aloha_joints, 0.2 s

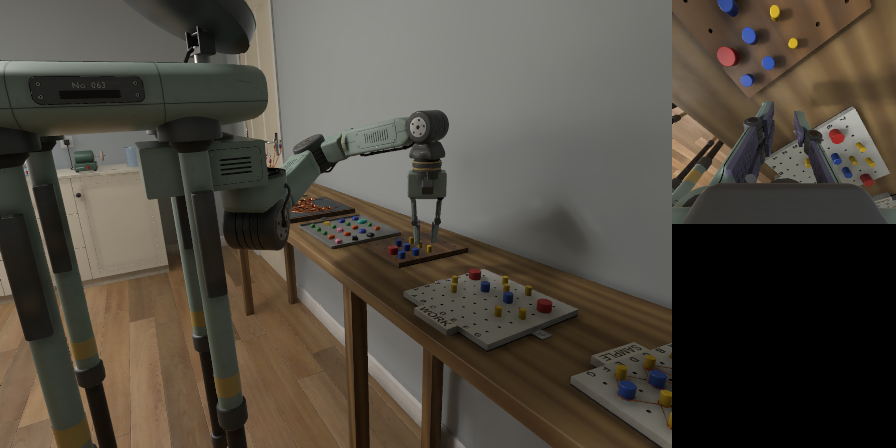R joints -50 104 69 120 67 100 54, 597 -87 90, 0 -1 -100, 78 -63 0, 26. Torso joints 582. Base. Camera 6 -788 383, 44 86 -28, 88 -46 -4
[-0.876, 1.810, 1.204, 2.101, 1.172, 1.746, 0.940, 0.21, 0.582, 0.000, 0.000, 0.000]

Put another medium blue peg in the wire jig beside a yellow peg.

[-1.002, 1.825, 1.215, 2.091, 1.168, 1.741, 1.075, 0.21, 0.582, 0.000, 0.000, 0.000]
